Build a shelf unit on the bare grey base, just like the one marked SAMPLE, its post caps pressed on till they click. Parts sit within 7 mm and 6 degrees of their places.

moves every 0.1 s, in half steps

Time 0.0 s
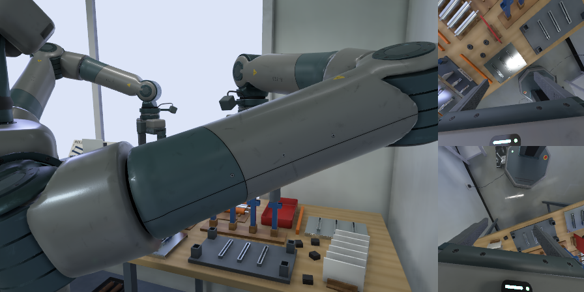C509 R519552413500600500437500577128e553497336 L442561503500600500564500423128e361468500

R499498498500500500460 L499498498
R512508503501504498460
R532522513503512497460
R565546529506528493460
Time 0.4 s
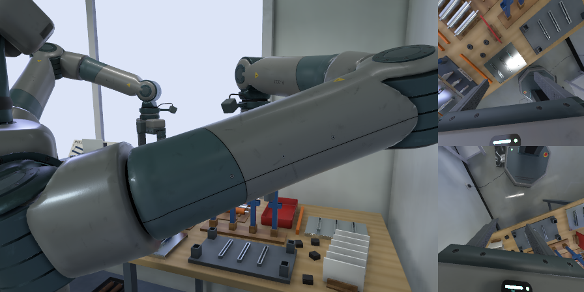C509 R522555414501600501440500580068e553498336 L442561503500600500563500423128e360469501

R598570542507544490460
R627586552508560486473e510544515
R644594557508572479500e507542527
R652596559507580475500e503538542
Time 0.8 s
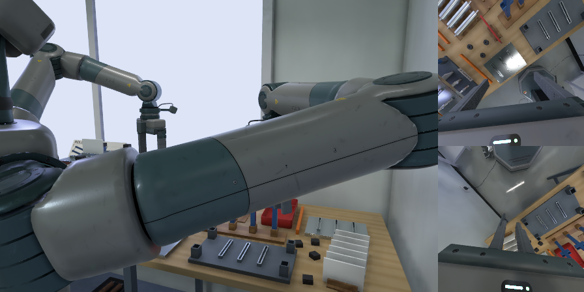C509 R542569423509600502470501595026e555505338 L443561503500600500564500423128e360469501

R656596558506586473500
R657596556504586472500
R655598556501584473500
R647596554499576475500
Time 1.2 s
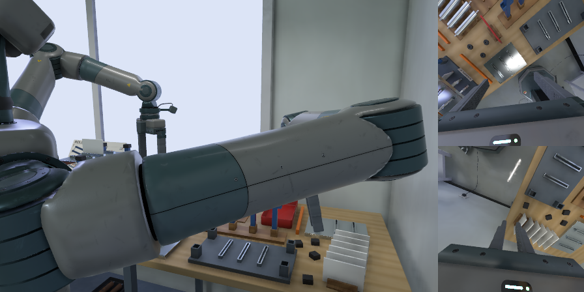C509 R565583432521598496512501599026e554512349 L442561503500600500564500423128e360469500

R637594551496568476500
R617582543497554481500
R594568535498540485500
R562554522499526489500
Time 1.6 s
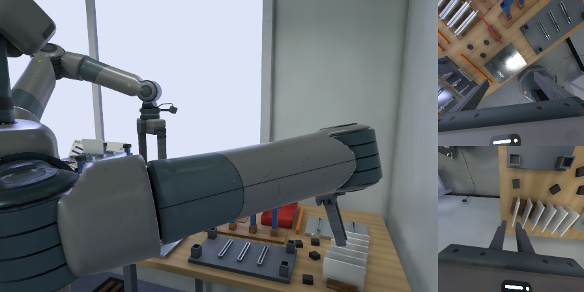C509 R587598440528595484546501589026e550522366 L442561503500600500563500423128e360469500

R535548510
R514536502
R504522499
hold
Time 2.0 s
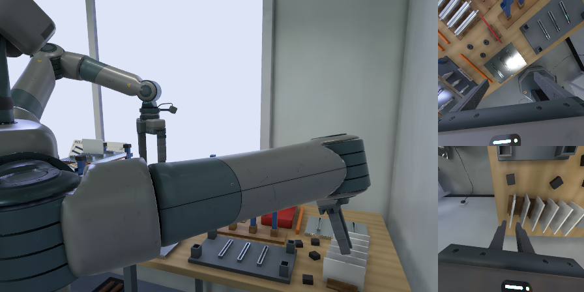C509 R590604441529594483550500587026e548526371 L442561503500600500563500423128e360469500

hold
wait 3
R499498496
R500496494
hold
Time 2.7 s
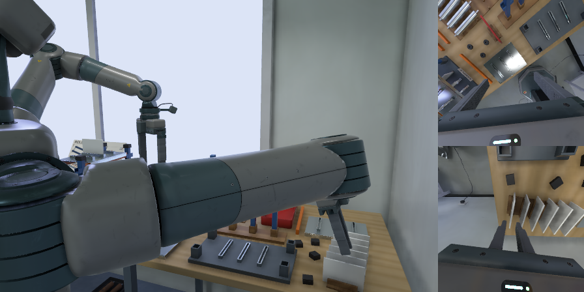C509 R590604441530594483550500587026e548527371 L442561503500600500564500423128e360469500

R499496496
hold
hold
R499520498
R496542499
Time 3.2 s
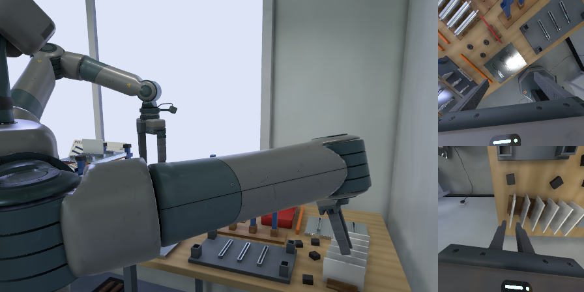C509 R590604441530594483550500587026e548527371 L442561503500600500563500423128e360469500

R497564497
R499572498
R499568498
R499558498
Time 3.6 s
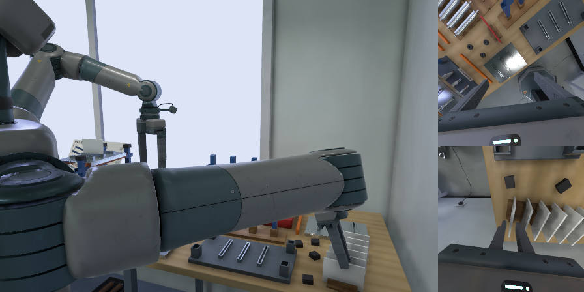C509 R589616441529594483550500587026e548533372 L442561503500600500563500423128e360469500

R499536498501500498500
hold
hold
R499500498500500500474
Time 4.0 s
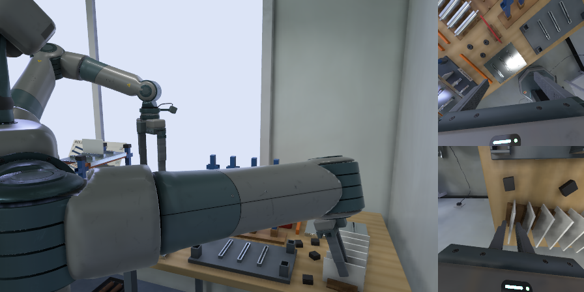C509 R589621441530594483550500587026e547536372 L442561503500600500563500423128e360469500

hold
hold
hold
hold
hold
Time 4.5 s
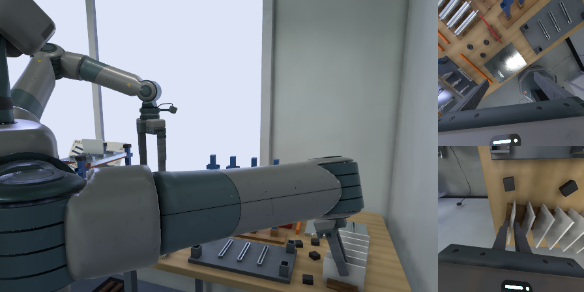C509 R589621441530594483550500587004e547536373 L442561503500600500563500423128e360469500

hold
hold
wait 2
R499472496
R499442498
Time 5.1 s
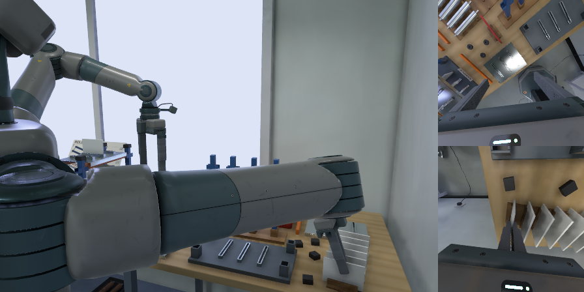C509 R589620441530594483550500587004e547536372 L442561503500600500563500423128e360469500

R496408501500494500500
R486392506500484500500
R454386524500462500500
R416392547500440500500
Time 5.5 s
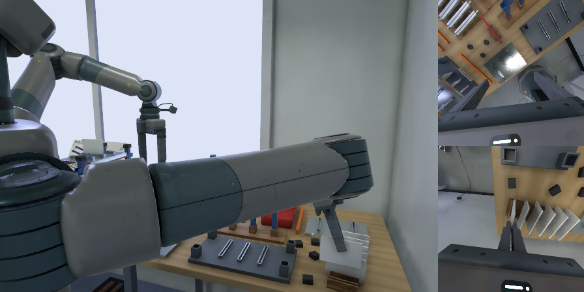C509 R585602444532594487538500592004e549526370 L442561503500600500563500423128e360469500

R379410568500418500500
R356432582499404502500
R348454590499394502500e486464519
R346474596499390502500
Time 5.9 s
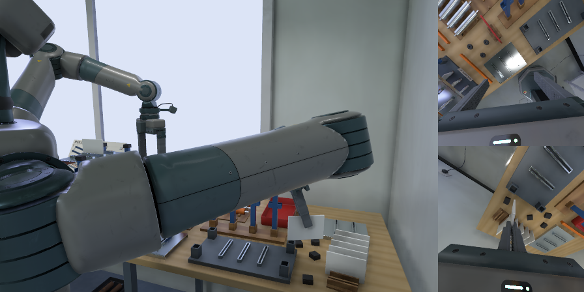C509 R563591458534594505485500599004e548517369 L442561503500600500563500423128e360469500

R348494597500390500500
R348512597500390500500
R346536596500392500500
R350558591499396502500
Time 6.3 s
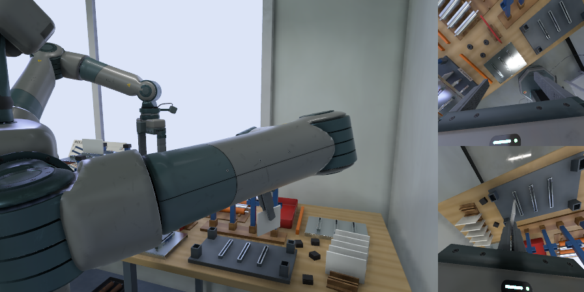C509 R538594474525594523430501571004e544517376 L442561503500600500563500423128e360468500

R373580575501410502500
R404590554502428501500
R444584530502452501500
R472570511502474501500
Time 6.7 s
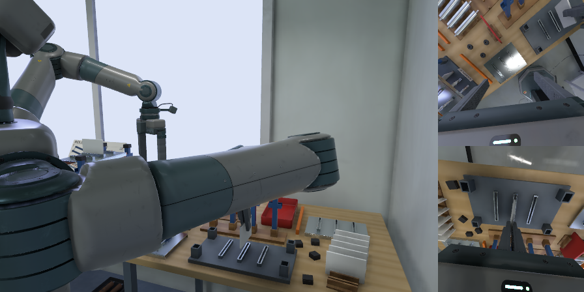C509 R523608483514594531408501539004e541527383 L442561503500600500564500423128e361468500

R489542501
R496520499
hold
hold
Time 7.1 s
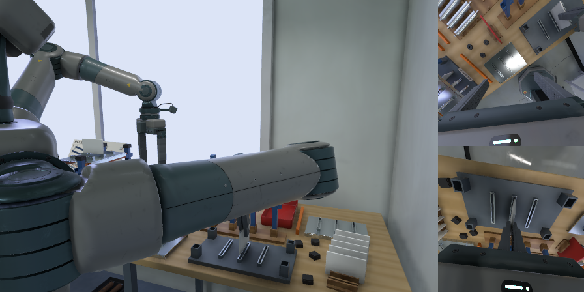C509 R522613484513594532407500536004e541531383 L442561503500600500563500423128e361468500

R501498496
R501498496
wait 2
R499502496
R499506496
R500508494500498500500
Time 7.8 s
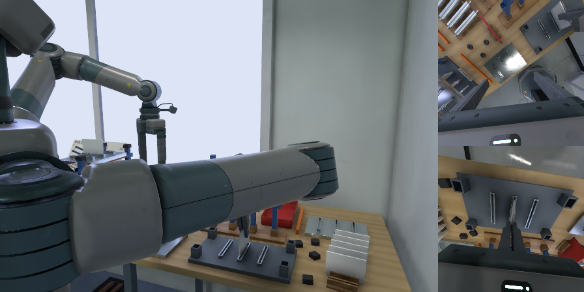C509 R522613484513594532407500537004e541531383 L442561503500600500563500423128e360468500

R502510494
R501510496
R501512496
R499512498
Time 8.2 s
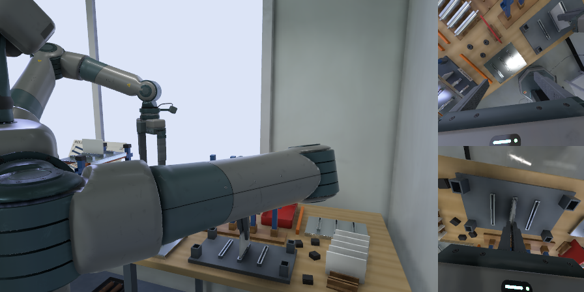C509 R522615483512594532407500536004e541533383 L442561503500600500563500423128e360468500

R499512498
R499512496
R501510498
R501510498
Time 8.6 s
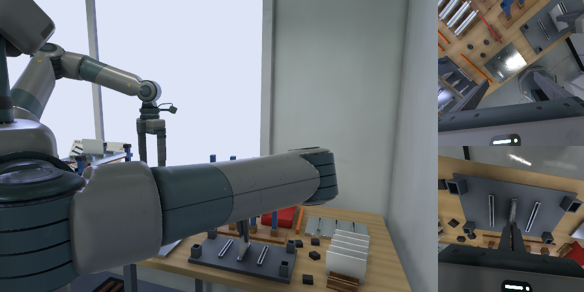C509 R522618483512594532407500536004e541534383 L442561503500600500564500423128e360468500

R501510498
hold
hold
hold
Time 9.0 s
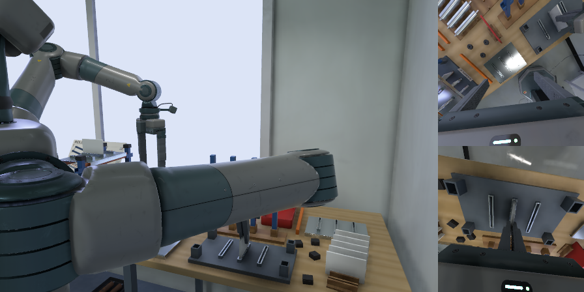C509 R522618483512594532407500536004e541535383 L442561503500600500563500423128e361468500

R499504496500500500510
R499504496500500500506
R499496498
R499468498
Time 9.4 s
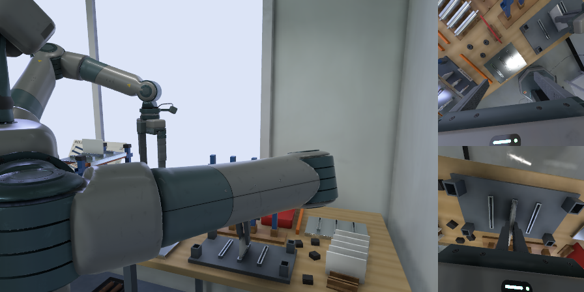C509 R522619483512594532407500536009e541535383 L442561503500600500563500423128e361468500

R499442498500502500520
R501420496500504500500
R502414494500512500500
R508418486498536501500
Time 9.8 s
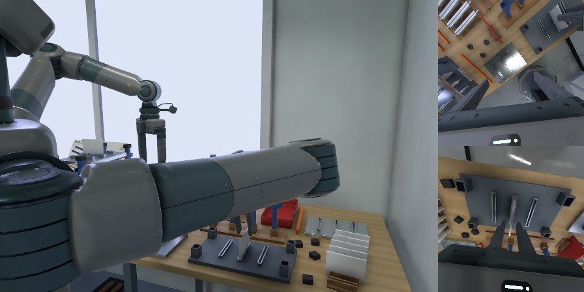C509 R523609483513594532408500538029e541529383 L442561503500600500563500423128e360468500

R515428475498562501500
R523438461495586503500
R529448448495600505500e483454516
R531458440496608505500
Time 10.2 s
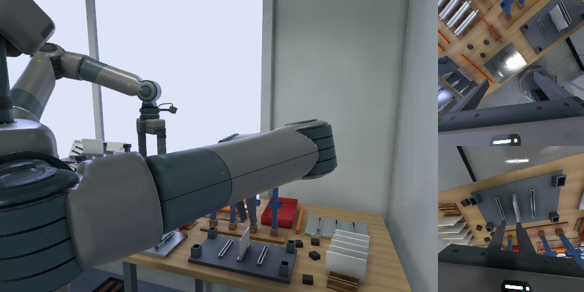C509 R526598478523595522431500572029e540521384 L442561503500600500564500423128e361468500

R532466436496610505500
R533476434498612506500
R532480436498612508500
R528486437500612508500
